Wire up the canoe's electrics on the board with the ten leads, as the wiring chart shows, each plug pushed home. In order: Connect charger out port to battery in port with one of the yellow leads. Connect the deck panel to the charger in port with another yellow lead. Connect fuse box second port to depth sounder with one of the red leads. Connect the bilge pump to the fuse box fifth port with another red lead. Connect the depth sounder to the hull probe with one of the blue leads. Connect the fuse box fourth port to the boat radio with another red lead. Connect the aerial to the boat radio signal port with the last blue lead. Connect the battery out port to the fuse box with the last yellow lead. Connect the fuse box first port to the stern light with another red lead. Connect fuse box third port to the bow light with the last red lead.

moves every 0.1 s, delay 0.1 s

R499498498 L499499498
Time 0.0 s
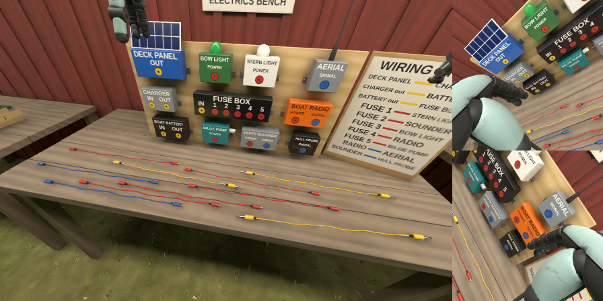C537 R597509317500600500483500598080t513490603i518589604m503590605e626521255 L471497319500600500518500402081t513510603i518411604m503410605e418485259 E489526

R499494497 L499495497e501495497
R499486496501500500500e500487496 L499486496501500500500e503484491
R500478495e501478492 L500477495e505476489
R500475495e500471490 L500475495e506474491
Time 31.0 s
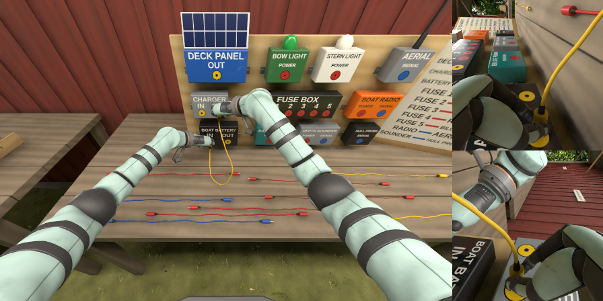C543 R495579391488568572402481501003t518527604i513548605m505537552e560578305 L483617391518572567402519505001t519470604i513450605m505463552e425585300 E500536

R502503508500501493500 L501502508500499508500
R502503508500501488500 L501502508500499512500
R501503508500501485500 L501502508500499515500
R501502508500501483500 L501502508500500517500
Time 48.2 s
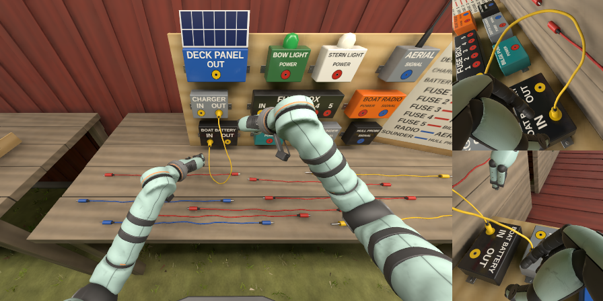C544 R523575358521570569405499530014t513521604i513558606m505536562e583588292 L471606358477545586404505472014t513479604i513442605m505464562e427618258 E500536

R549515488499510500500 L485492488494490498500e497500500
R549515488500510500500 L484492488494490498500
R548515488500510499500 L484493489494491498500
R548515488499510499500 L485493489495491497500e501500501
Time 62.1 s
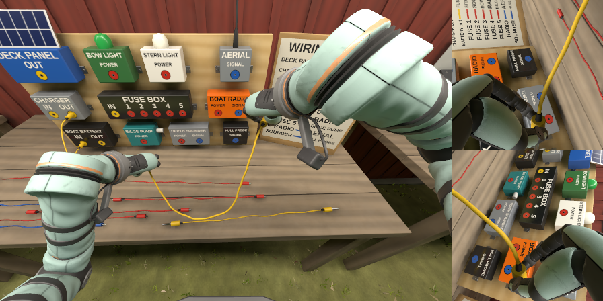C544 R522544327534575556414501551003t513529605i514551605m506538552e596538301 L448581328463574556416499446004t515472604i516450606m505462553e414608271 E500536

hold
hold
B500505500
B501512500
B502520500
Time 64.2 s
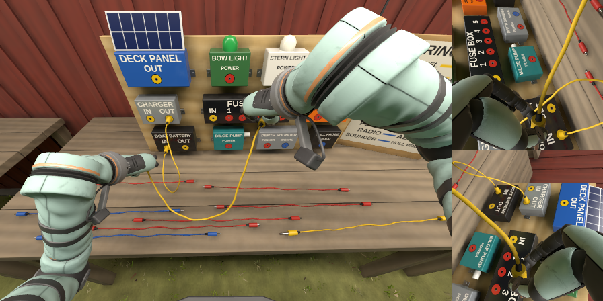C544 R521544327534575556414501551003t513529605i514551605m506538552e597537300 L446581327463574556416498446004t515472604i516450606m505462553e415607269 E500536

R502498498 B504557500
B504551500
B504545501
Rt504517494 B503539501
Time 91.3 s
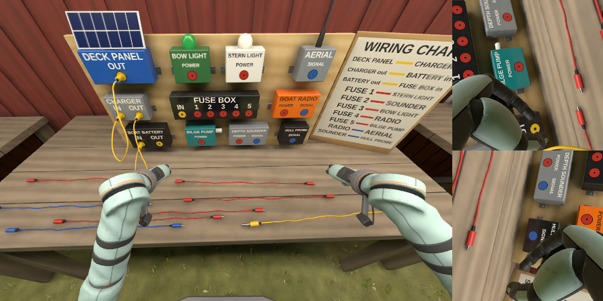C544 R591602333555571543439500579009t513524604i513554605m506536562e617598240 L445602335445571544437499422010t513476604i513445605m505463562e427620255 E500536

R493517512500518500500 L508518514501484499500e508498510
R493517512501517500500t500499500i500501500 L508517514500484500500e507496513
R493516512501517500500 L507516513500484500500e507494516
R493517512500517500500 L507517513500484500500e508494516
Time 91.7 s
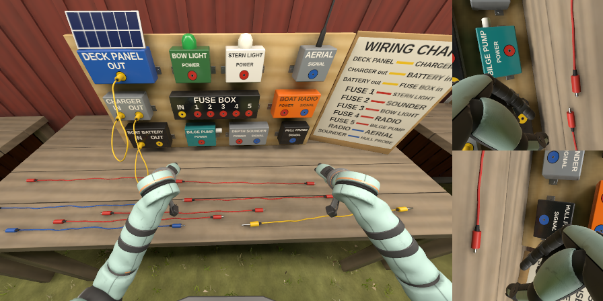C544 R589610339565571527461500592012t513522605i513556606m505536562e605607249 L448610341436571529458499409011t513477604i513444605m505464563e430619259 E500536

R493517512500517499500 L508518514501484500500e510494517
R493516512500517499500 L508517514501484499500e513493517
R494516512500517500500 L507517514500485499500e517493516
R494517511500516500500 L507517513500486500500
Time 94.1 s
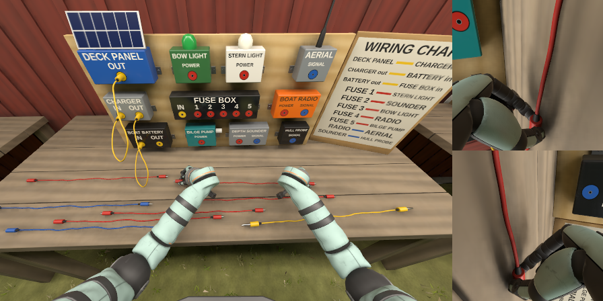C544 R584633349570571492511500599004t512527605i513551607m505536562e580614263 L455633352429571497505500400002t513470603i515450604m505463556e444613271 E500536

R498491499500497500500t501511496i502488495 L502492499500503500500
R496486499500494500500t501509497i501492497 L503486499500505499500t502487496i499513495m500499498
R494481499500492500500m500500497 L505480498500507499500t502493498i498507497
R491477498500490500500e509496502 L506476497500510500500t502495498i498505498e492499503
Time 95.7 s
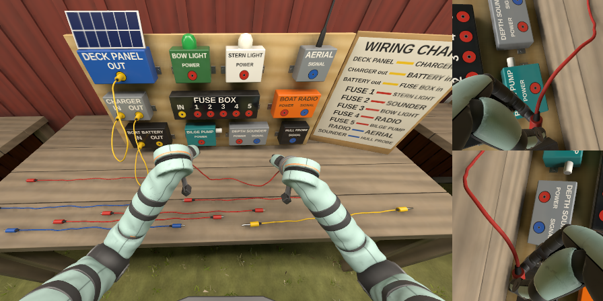C544 R552607349554573542438502578003t513528604i514549606m506538553e587609268 L465596349447573543436499423003t513471603i513449605m505462553e431609278 E500536

R472484498500482501500t502519492i502481491 L506473496499517499500
R475485498499484501500 L506475496499514499500
R479487499499487500500 L505479496499512499500
R485491499500490500500t503515495i499484493 L503484497500509500500
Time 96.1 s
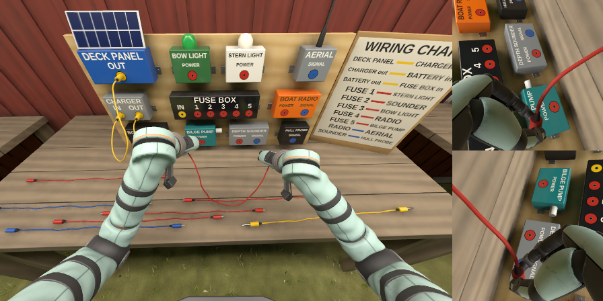C544 R539600349541574554419502559002t512529604i517549606m506538553e587606273 L469585348460574554419499441003t513471603i513449605m505463553e431605282 E500536

R491494499500494501500t505509498i497489496m500500499 L501489498500506500500
R496496499500497501500t506507498i497491497 L501494499
R499497499i500492497 L500497499
hold
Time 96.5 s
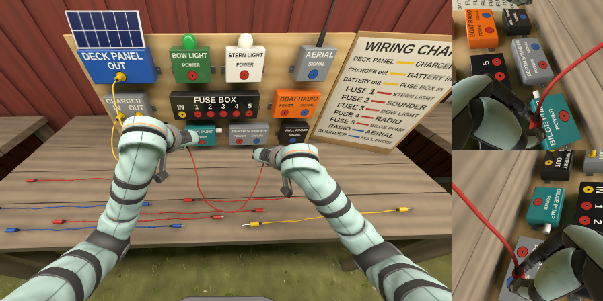C544 R535598349535574558414501550003t513528604i513549606m506538552e587604276 L470580348466574558414499450003t513471603i513449605m505463553e431602285 E500536

hold
hold
hold
Rt499508497
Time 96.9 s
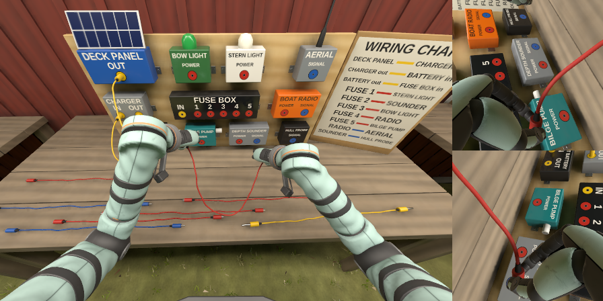C544 R535598349535574558414501550003t515528604i513549605m506538552e587604276 L470580348466574558414499450003t513471603i513449605m505463553e431602285 E500536

R501499498
hold
hold
hold
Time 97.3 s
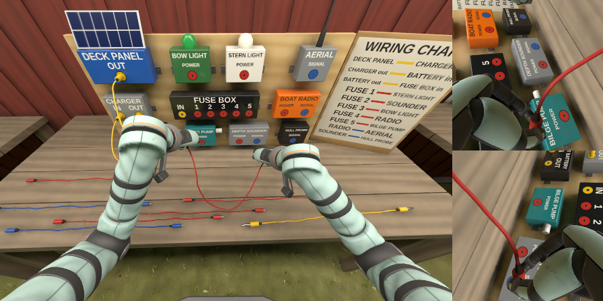C544 R535598349535574558414501550003t514528604i513549605m506538552e587604275 L470580348466574557414499450003t513471603i513449605m505463553e431602285 E500536

hold
hold
hold
hold
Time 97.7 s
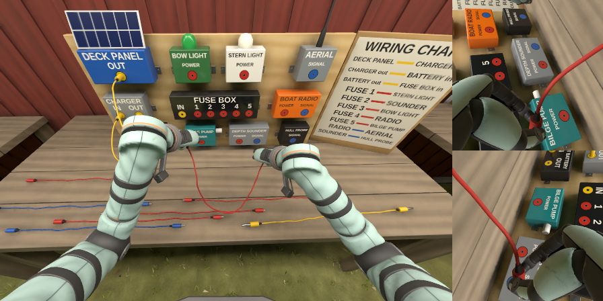C544 R535598349535574558414501550003t514528604i513549605m506538552e587604275 L470580348466574557414499450003t513471603i513449605m505463553e431602285 E500536

hold
hold
hold
hold
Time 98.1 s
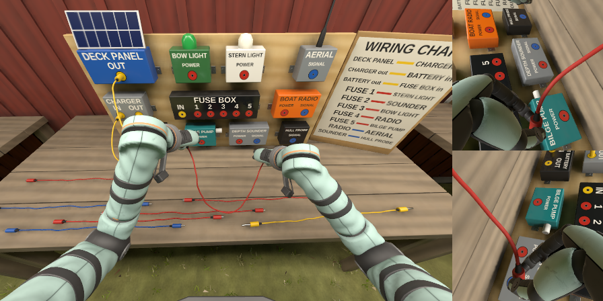C544 R535598349535574558414501550003t514528604i513549605m506538552e587604275 L470580348466574557414499450003t513471603i513449605m505463553e431602285 E500536

hold
hold
Rt499508498
Lt499494499
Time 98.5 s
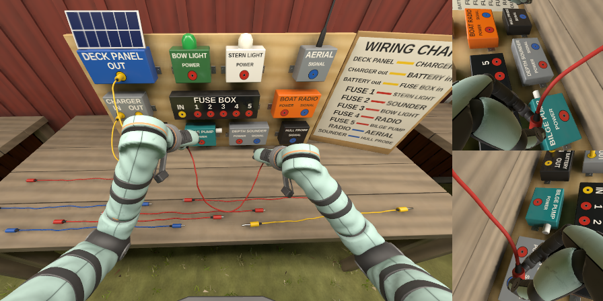C544 R535598349535574558414501550003t514528604i513549605m506538552e587604275 L470580348466574557414499450003t513471603i513449605m505463553e431602285 E500536

R498501501500498500500 L502499501500502500500
R495504504500495500500 L505499504500504500500
R491507508500492500500 L508498508500507499500t501492498i501508498
R488511512500489501500 L511498512500511499500
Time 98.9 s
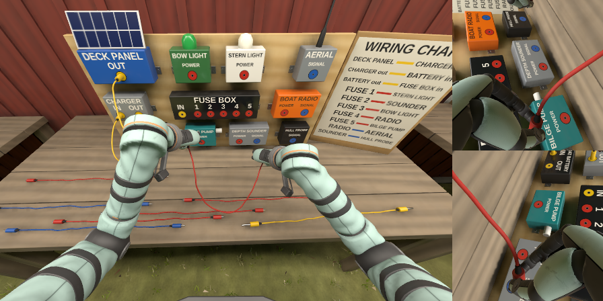C544 R534599350533574559412501547003t513527604i513549605m506538552e587604275 L471580349467574558412499452003t512471604i513449605m505463553e430602285 E500536

R485515515500485501500t500510497i501490497 L514498516500514500500
R483518518499482501500t501512496i502488496 L516498518500516500500t502490497i502511497
R482518519499482501500t501514496i502486495 L518498520500517499500t502488496i502513495
R482518519500482501500t502516495i503485494 L517498520500517499500t502486495i503514494
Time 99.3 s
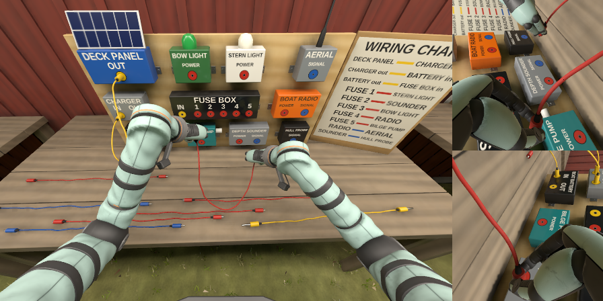C544 R527606357519575563404501527003t513528604i513549605m506538552e588601278 L478580356479575563405499470003t512471604i513449605m505463552e430598289 E500536

R483516521500483501500t501517494i503483493 L515498521500515499500t502484494i503516493
R485513522500486501500t502519493i504481492 L513497522500513499500t502482493i503517493
R488508521500490500500 L510498522500509499500t502481493
R492504519500494500500 L506498520500506499500
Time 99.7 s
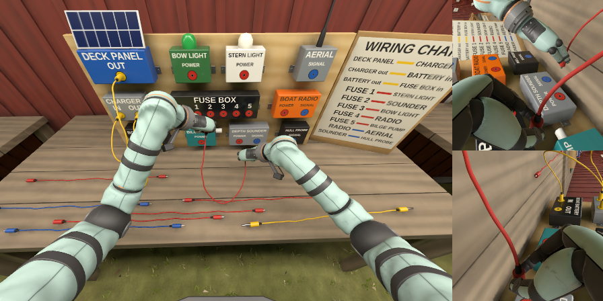C544 R520614367503576565400500504002t513528604i513549605m506538552e585597284 L485580366495576565400500493002t512471604i514450605m505463552e432592294 E500536

R496501515 L503498515t503482493
R498499510t501517494i503483493 L501498510
R499498506t501511496i502489496 L500497505t504485494i502516493
R499497503t501508497i502492497 L500498502t503491497i500510496
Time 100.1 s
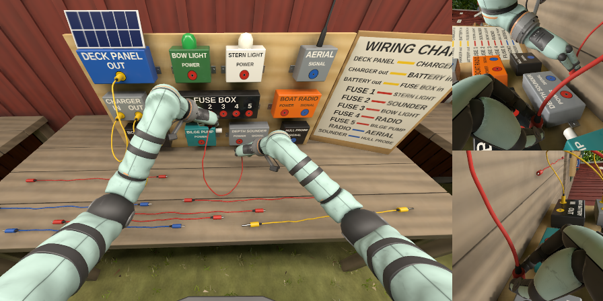C544 R517616374499576565400500498002t513528604i513549605m506538552e580594288 L487580374499576565400500498002t511470604i515450605m505463552e434588297 E500536

Lt503493498i500508497
Li499507498
Ri501491497
hold
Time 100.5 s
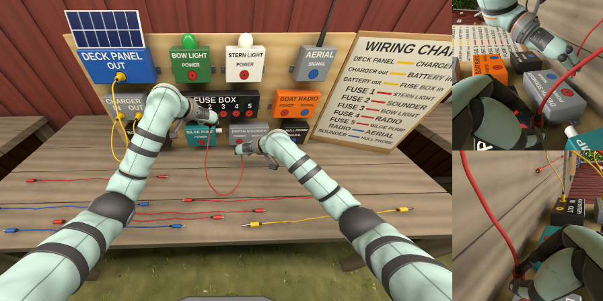C544 R517616375499576565400500498003t513528604i514550605m506538552e580593289 L487580375499576565400500498003t513471604i514450605m505463552e434587297 E500536

hold
hold
R500499503501500500500 L499498503
R500499508502501500500 L499498509499501500500
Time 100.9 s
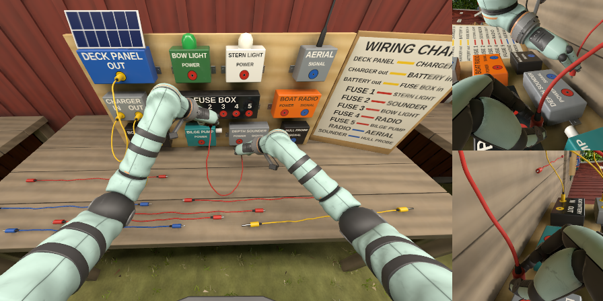C544 R517616375499576565400500498003t513528604i513549605m506538552e580593289 L487580375499576565400500498003t514471604i513449605m505463552e434587297 E500536

R499499512502502500500 L499498514e508489507
R498499515503502500500 L499499517498501500500e510487508
R499498514 L499499516t500490497i502511496
R499498512502501500500 L499498513499501500500t500488496i502513495
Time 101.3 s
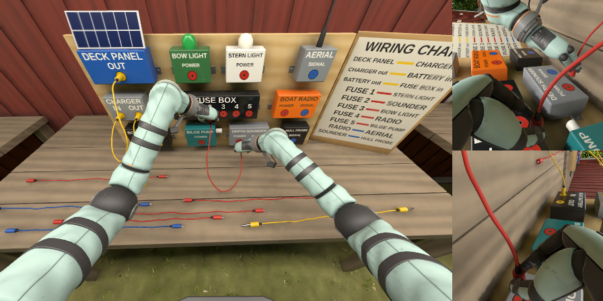C544 R517616381500574568400500500003t513528604i513549605m506538552e577592291 L487580381500577564400500499003t514471604i513449605m505463552e437583300 E500536

R499498509 L499497509t500491497i502510496
R500498506 L499497506t500492498i501508498
R500498504 L499498504
R501498504 L499499505t500491497i501509497
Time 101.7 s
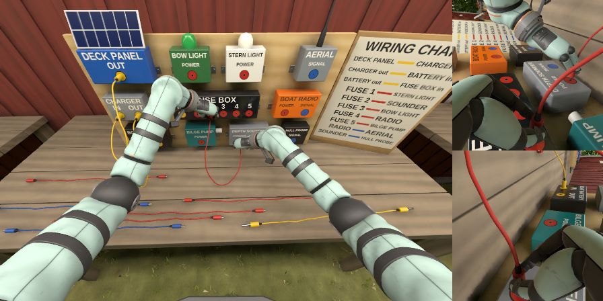C544 R517616386501573569400500501003t513528604i513549605m506538552e574590293 L487580386501578563400500500003t514471604i513450605m505463552e438579302 E500536

R501499505 L499500505t500489496i502511496
R501500505t501510497i502489496 L499500505t499487495i502513495
Rt501512496i502487495 Lt499485494i503515494
Rt501514495i502485494 Lt499484494i503517493
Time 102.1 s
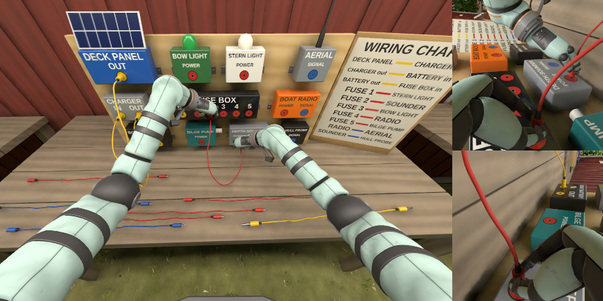C544 R517616388501572569400500501003t514528604i514549605m506538552e573589296 L487580388501578563400500501002t515471604i513450605m505463552e439577304 E500536

Rt501516494i502484493 Lt499482493i503518492
Rt501518494i503482493
Rt502522491i504478490m500500501 Lt499479491i504521490
R500499502t502527487i504473486 Lt500474487i505526486
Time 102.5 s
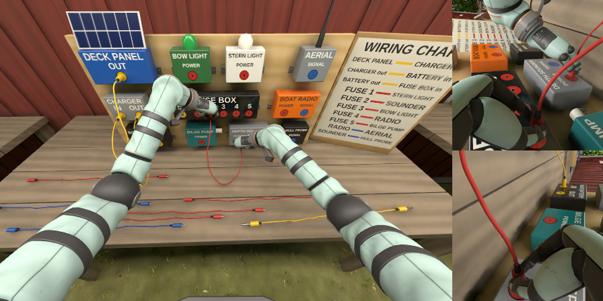C544 R517616388501572569400500501002t514528604i515549605m506538552e572589296 L487580388501578563400500501002t515470604i513450605m505463552e439577304 E500536

Rt502528486i503473485 Lt500473487
R500499502500500499500t503528486 L499501503500500501500
R500499503500500497500i505472485 L499501503500500503500i505527486
R500500504500501492500 L499500504500500508500
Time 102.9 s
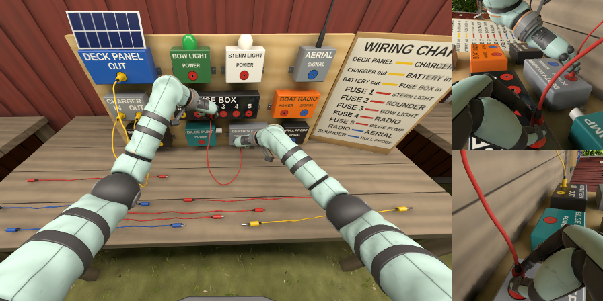C544 R517616388501572569400501501001t514529604i514549605m506538553e572588296 L487580388500578563400500501001t515470604i514450605m505463552e439577304 E500536

R499500505501501489500 L499500506500499512500
R500500506501500492500 L499500506500499508500
R501500506500500499500 L498501506500500501500
R502500506499500507500 L497502506500500493500
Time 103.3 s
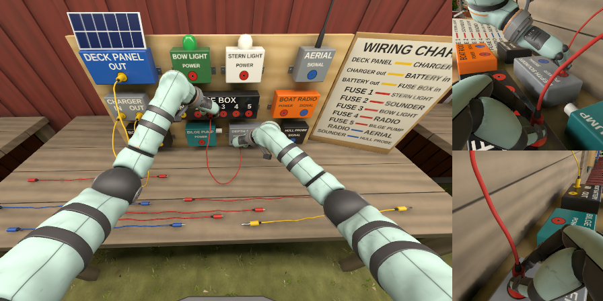C544 R517616390510571569401513501001t515529603i514549605m506538553e570586299 L486580390491577563401488500001t515470604i514450605m505463552e441573306 E500536

R503500505499500513500 L497501505500500487500
R503500504500501516500 L497501503501500484500
R503500503500501516500 L497501503501499484500t499474487i505527485
R503500503500501513500 L497501504500499487500
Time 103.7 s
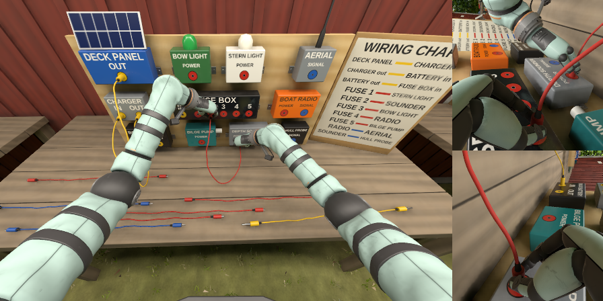C544 R517616390498573569400496501001t515529603i514549605m506538553e571588297 L486580390504577563400504501001t514470604i514450605m505463552e439577305 E500536

R503500504500500510500 L497501504500500490500
hold
R502500503500501502500t502526487 L499501504500499498500
L499501504
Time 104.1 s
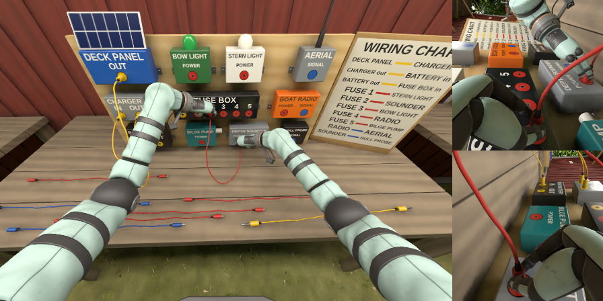C544 R517616390487572568402482501001t514530603i514550605m506538553e572590295 L486580390515576563402519501000t514469603i514450605m505463552e438580303 E500536

hold
R501500504
R501500504500500496500 L500501504500500504500
R500500504501500492500 L500501505500500508500
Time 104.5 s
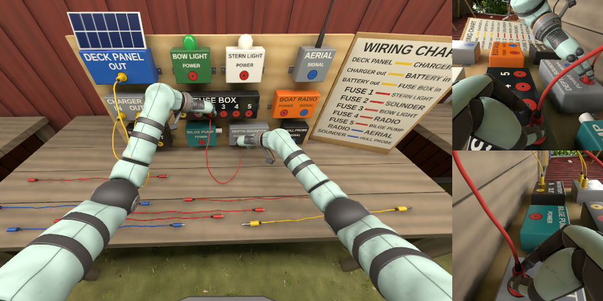C544 R517616390488572568402482501001t514530603i514549606m506538553e572591295 L486580390515576563402519500000t514469603i514450605m505463552e438581303 E500536

R500500505501500488500 L500500506500500512500
R500500506500501485500 L501500506500500515500
R500500506500501487500 L500501506500499514500
R500500506500501490500 L499501507500499510500
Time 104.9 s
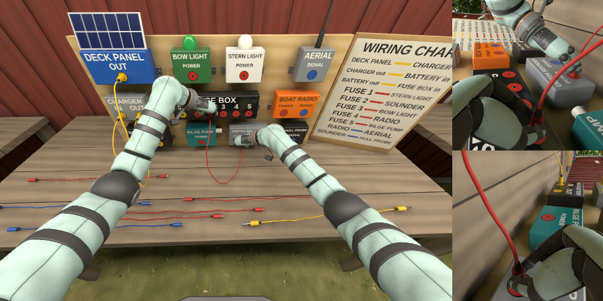C544 R517616391501573569400500501001t516530603i514549605m506538553e571587298 L486580391501577563400500501001t516470604i514450605m505463552e439576306 E500536

R501500506500500494500
L498501506500500502500t501473486i505526486
hold
Rt499526487i506471484
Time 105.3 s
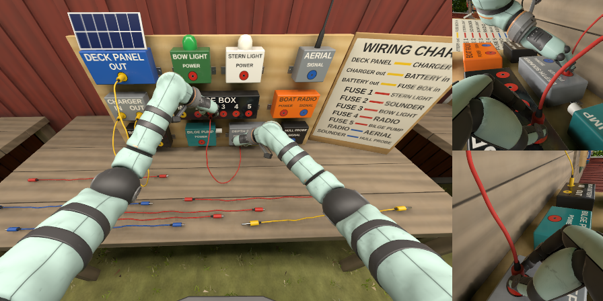C544 R517616391505572569400507500001t516530603i514549605m506538553e570585299 L486580391496577563400494501001t517470604i514450604m505463552e440574307 E500536

Rt499520491i504477489 Lt499479491i504520491
R502500504t499507498i501492498 L498501505500499500500t499493498i501507498
R501500503500501501500t500499500i500501500 L499501504500499499500t499501500i500499500
R501500502500501503500t500499500i500501500 L499501501500499498500t499501500i500499500
R501500499500501503500t500498500i500501500 L500500498500499497500t499502500i501499500
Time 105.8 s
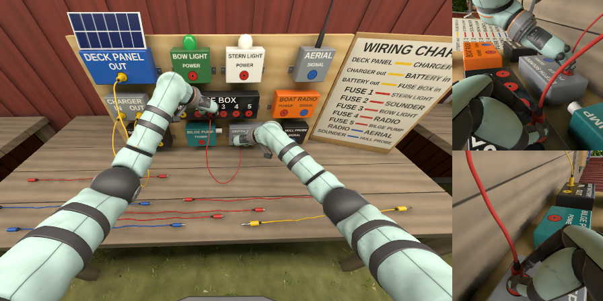C544 R517616391505572569400506501003t517528604i513551606m506538553e570586298 L486580391496577563400494501003t518471604i513449605m505463552e440574306 E500536

R500498495501500503500t500498500i500502500 L500498494500500496500t499502500i500499500
R499495492501500503500t499495500i500505499m500500501 L500496491500500497500t499504500i500497500
R499494491500500502500t498496500m500501503 L500494491501500498500
R500494492500500501500t497497501m500498506 L500494492t498504500m500501505
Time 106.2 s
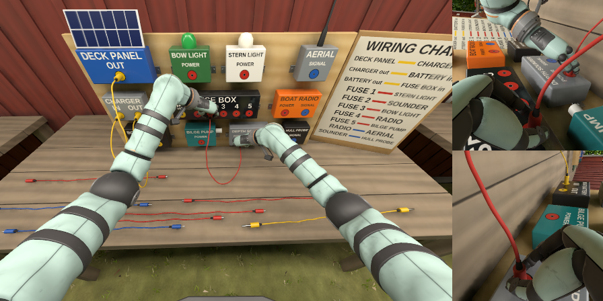C544 R517616388502572569400501501007t516526604i513553606m506538553e572587295 L486580388499578563400499500006t517473604i513447605m505463552e439576303 E500536

R501492489i499501500m500499506 L500492490t498503500
R502489484500501500500m500499506 L499489486500499500500t497502500i499499500m500500505
R504487476500503500500 L497486476500497500500m500500504e495511495
R507485468500505500500 L495486467500495500500m500499503
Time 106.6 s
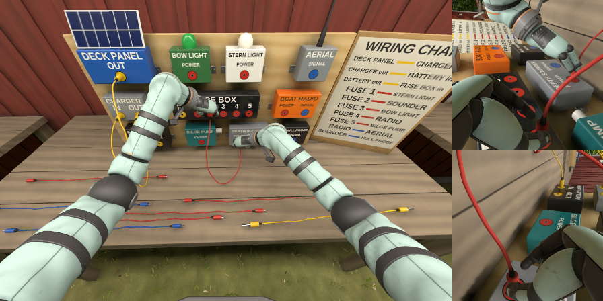C544 R517613384502572569400501502011t513522605i513557605m506536560e576589293 L486577384500577564400500499011t514477604i513445605m505464557e437578302 E500536

R513486463500507500500t499500500e521516480 L492490462501492500500m500499503
R520488462500509500500 L489495462501490501500m500500502
R528490465500511500500 L485502466501489501500
R536491470500512500500 L482508472501489501500m500500501
